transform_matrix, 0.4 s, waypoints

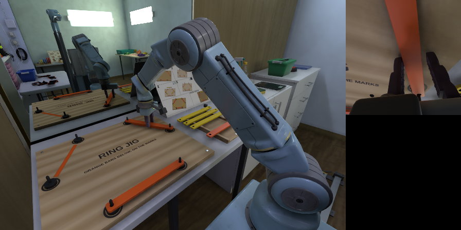R 601 88 38, -1 0 -100, 51 -86 -1, 33. Base. Camera 25 400 399, 70 -56 -44, -63 -77 -3
matrix: 0.859 0.512 -0.011 0.601 0.512 -0.859 0.000 0.088 -0.009 -0.005 -1.000 0.038; gripper: 0.033
base: 0.000 0.000 0.000

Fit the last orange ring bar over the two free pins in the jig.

matrix: 0.850 0.527 -0.010 0.591 0.527 -0.850 -0.001 0.079 -0.009 -0.005 -1.000 0.064
